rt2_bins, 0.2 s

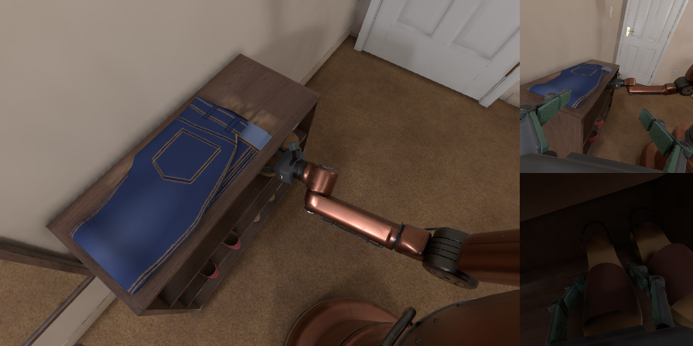R 702 -361 464, 95 1 -31, 1 -100 0, 96. L 522 203 732, 25 -93 -27, -97 -22 -11, 138. Camera 403 16 1232, 27 -37 -89, -81 -59 0

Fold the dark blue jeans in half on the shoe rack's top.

0 96 128 135 128 128 128 78 128 128 128 128 128 128 0
